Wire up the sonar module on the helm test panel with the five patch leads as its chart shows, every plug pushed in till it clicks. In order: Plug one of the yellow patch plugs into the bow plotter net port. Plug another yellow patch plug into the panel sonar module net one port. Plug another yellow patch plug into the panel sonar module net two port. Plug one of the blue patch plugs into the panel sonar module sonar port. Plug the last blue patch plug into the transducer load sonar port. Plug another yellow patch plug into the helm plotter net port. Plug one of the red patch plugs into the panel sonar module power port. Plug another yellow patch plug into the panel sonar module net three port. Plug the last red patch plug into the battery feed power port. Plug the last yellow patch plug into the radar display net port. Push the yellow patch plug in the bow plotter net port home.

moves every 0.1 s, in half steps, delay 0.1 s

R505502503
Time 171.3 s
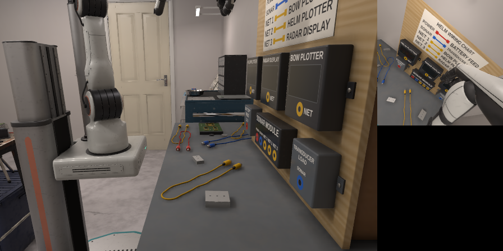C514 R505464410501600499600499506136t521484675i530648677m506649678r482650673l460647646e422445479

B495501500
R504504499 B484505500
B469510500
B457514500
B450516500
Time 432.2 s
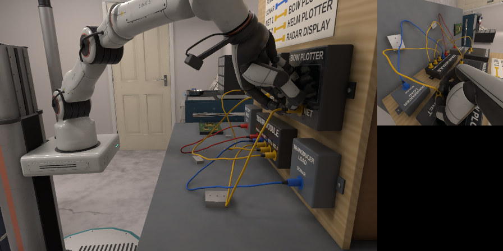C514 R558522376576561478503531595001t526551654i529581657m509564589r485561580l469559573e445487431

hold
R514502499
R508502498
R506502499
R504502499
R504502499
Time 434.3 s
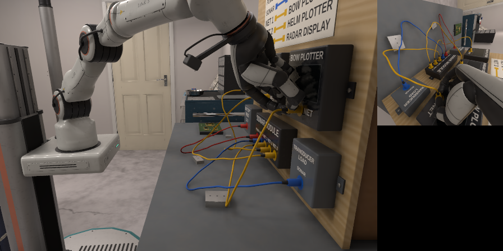C514 R557522376576561478503531595003t524549654i529582658m509564589r485561580l469559573e444485431

R467470507t500492500i499509499m500498506r500497504l501498503
R435448514t500487501i497513499m500497510r501495505l500498504
R413442516500498502500t498484504i496516500m500498512r500498508l501497508
R409458513t495486511i495515508m500500509r500499505l500499505
R405480504t496494506i496509508m500501506r500499505
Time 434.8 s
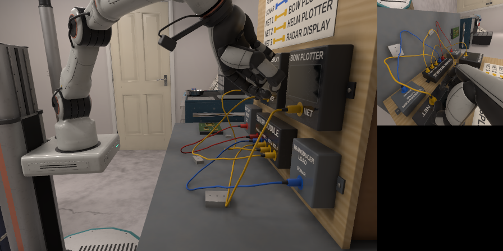C514 R545512378576561478503531595023t524535656i526597657m509561599r486557585l469557577e434471437

R400496499t497498503r500500503l501500502
R397508495t499500500m500500502r500500503l501500502
R403514496t500499501r500500503l501500502
R423516496t501499501r500500503l500500502
R449514499500500502500t502499500r500501502
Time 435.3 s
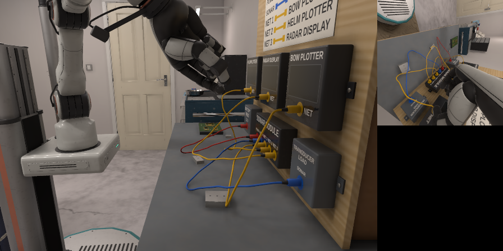C514 R517510377576561478502531595035t519528663i522606665m509562605r486556592l469556582e418458446

R473510500l500499502
R490506500l501499501
R498504500
hold
hold
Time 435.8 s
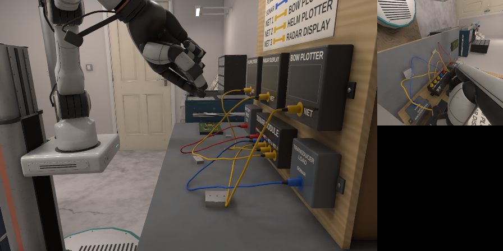C514 R509511376576561478502531595036t522527663i522606665m509562605r486557594l470555584e414456448

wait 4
R502504502
hold
hold
hold
R542496503t502506491i501495491
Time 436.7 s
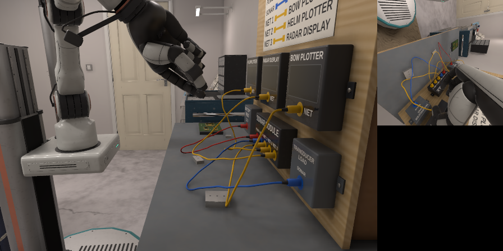C514 R509512376576561478502531595036t522527663i522606665m509562605r486557594l470555584e414456447

R581488505500500498500t502511491i502489491
R599488506500500498500t502511493i502489494
R597488506499500496500t501508498i501494499
R599494504499500494500i501496500
R594502501499502494500t499496503i500499500
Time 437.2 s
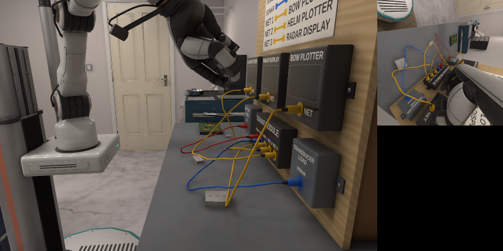C514 R530508378577560479502531595017t524540654i524594656m509562605r486557594l470555584e423462443

R575508498499502494500t500499499i501494498m500500499r500500498l500500499
R555510499t501500499i500499500m499500500r499500500l500500501
R532508497t501505498i500498500r499500500l501500500
R516506499499500496500t500502500i499502501m500500501r500500501l500500501
R508502498
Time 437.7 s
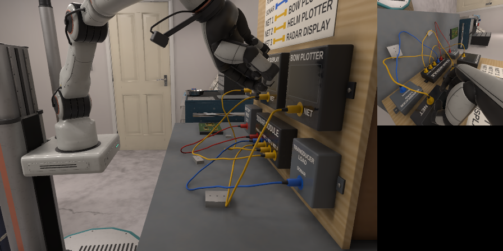C514 R545510378578558478504531595014t524541654i525590656m508562605r485557593l470555585e433470438

hold
hold
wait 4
R504500499
hold
hold
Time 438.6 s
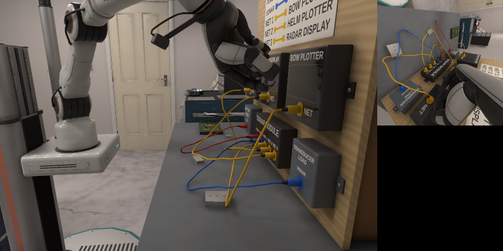C514 R545510378579557478504531595014t524541654i524592656m509562605r486557594l469555585e433470438

hold
R526516499
R548530496
R558538496
R554534495
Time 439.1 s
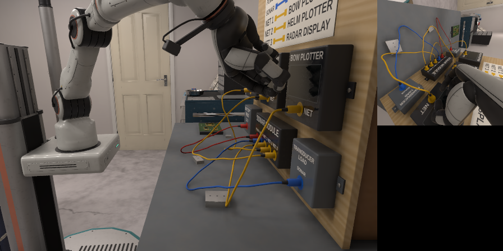C514 R551514377579558478504531595014t524541654i524592656m509562605r486557594l469555585e436474436

R537532492
R522532489
R510526490
R505518493
hold
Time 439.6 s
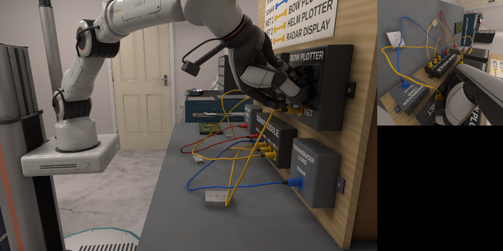C514 R558522375579557478504531595014t524541654i524592656m509562605r486557594l469555585e442482432

hold
hold
R506502499
hold
Rt500503500i500497500
Rt500505500i500495500
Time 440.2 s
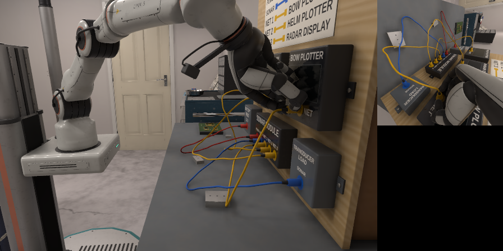C514 R558522375579557478504531595014t524541654i524592656m509562605r486557594l469555585e442482432

R504500501
Rt500503500i500495500
Rt500502500i500495500
Rt500502500i500495500
Rt500503500i501495500
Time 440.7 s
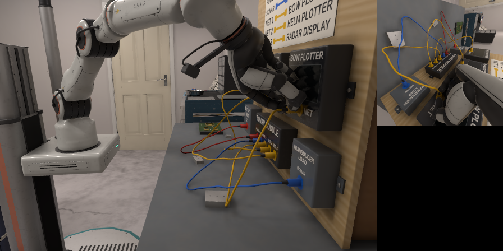C514 R558522376579557478504531595006t524546654i525585657m509562605r486557594l469555585e442482433

Rt500503500i501495500
Rt500499500i500499499
Rt501506497i501493496m500500498r500500498l501500498
Rt502514493i503486492m500499495r500500496l501501496
Rt503519490i504482489r500500496
R504500499t502518492m500500495r500500496l501501496
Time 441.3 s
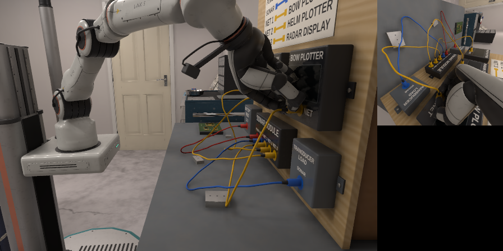C514 R558522376579557478504531595001t524549654i526581656m509561603r486557592l470556583e442482433

Rt502518492i501481489m500500495r500500496l501501496
Rr500501496
Rm500500496r500501496l500501497
Rt505518492m500500496r500501496l500501497
hold
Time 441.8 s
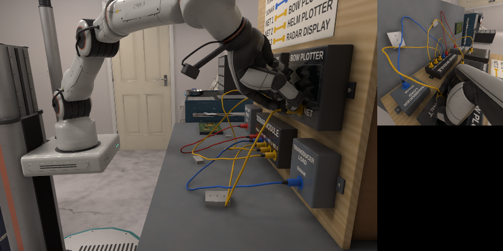C514 R558522376579557478504531595000t523550654i526581657m509561596r486558585l470557577e441482433

Rm500501496r499501496l500501497
R506498499
hold
R502498500m500502498r500502499l500501499
R500498500
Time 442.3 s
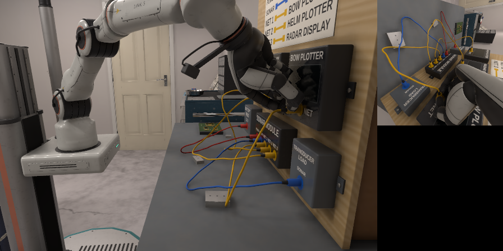C514 R558522376579557478504531595000t523550654i526581657m509562590r486558581l469559573e441482433

R498498498
R496498499
hold
hold
hold
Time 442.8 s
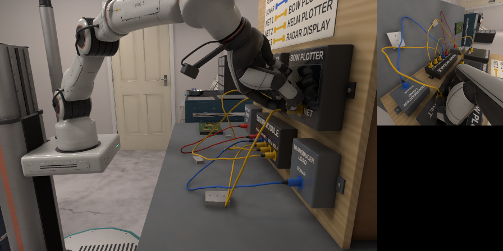C514 R557522376579557478504531595001t523550654i526581657m509564589r486560580l469560573e441481433

R504498499
R508498500
R513498501
R516498501
R518498500
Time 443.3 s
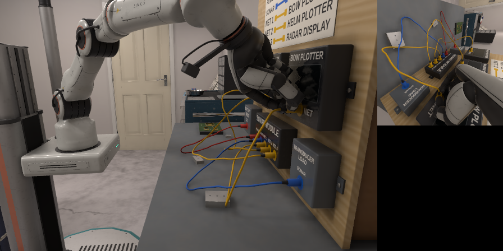C514 R558522376579557478504531595001t525550654i526581657m509564589r486560580l469560573e441481433

R518500498
hold
hold
R512500498t501514494i502485492r500501499
R510500498t500505498i501495498
R507500496t500499500i501500500r500499500
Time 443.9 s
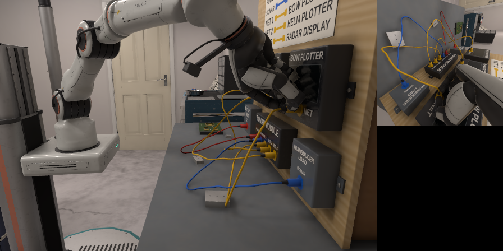C514 R558522376579557478504531595001t526550654i526581657m509564589r486560580l469560573e442483432

R503500497i500501500r500499500
Rt500498500i500502500
Rt500497500i499502500
Rt500494501i499507500m500499503r500500502l500499502
Rt499495500i499508499m500499508r500499505l500500504
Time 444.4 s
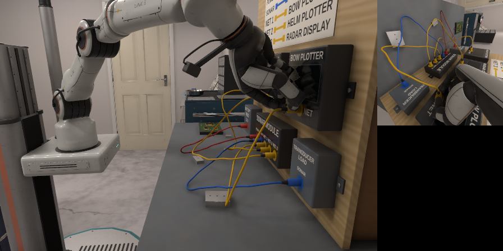C514 R558522376579557478504531595005t526547654i526584657m509564589r486560580l469560572e442482433

Rt499498500i500505499m500497510l500498505
Ri500501500m500499510r500498509l501497508
Rt499499500i499501500m500500508l502496505
R502500500t499493500i499507500r500499506l501499503
R492494502t498487503i498512503m500500503r500500503l501500502
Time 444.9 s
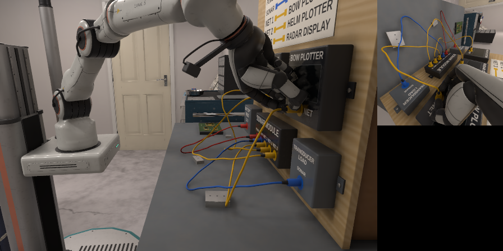C514 R558522376579557478504531595012t525543654i525591656m509561602r486557590l469556581e442482433

R463470508t495488508i498510506r500500503l500500503
R433448514i498508508
R414442518502500502500
R407458516503498503500t499499502
R404480508
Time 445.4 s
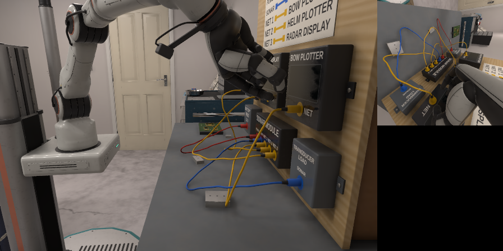C514 R545512378579557477505531595033t520529662i522605665m509561605r486557594l469556584e432469439

R400496499t500499501
R396508493t502499500
R402512492500500502500t502499500
R423514494
R450512496
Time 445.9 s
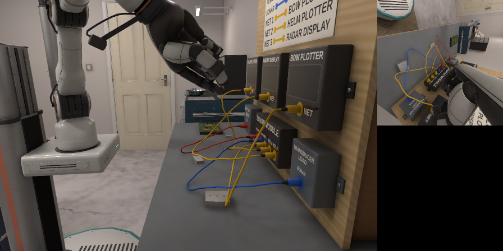C514 R517510377579557478505531595035t521528663i522605665m509561605r486557594l469556584e416457447

R475510497
R489506498
hold
hold
hold
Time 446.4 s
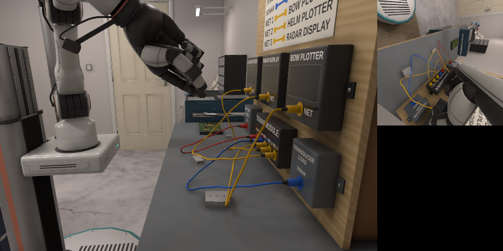C514 R509511376579557478504531595035t522527663i522605665m509561605r486557594l469556584e413455448

hold
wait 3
R500504502
hold
hold
hold
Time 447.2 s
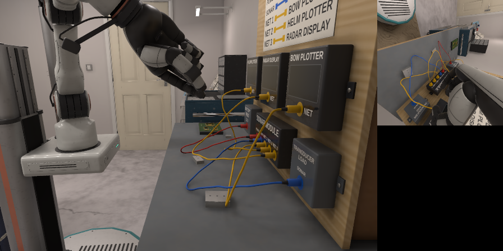C514 R509512376579558478504531595035t522527663i522605665m509561605r486557594l469556584e413455448

hold
hold
hold
hold
hold
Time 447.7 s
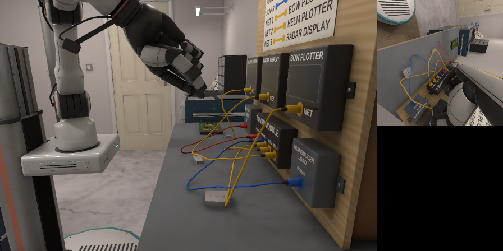C514 R509512376579558478504531595035t522527663i522605665m509561605r486557594l469556584e413455448

hold
hold
hold
hold
hold
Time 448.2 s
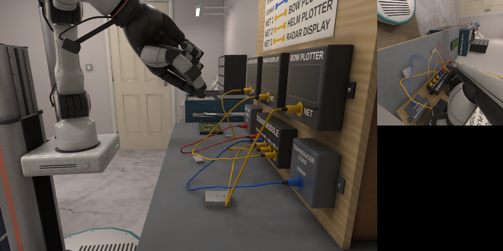C514 R509512376579558478504531595035t522527663i522605665m509561605r486557594l469556584e413455448

done
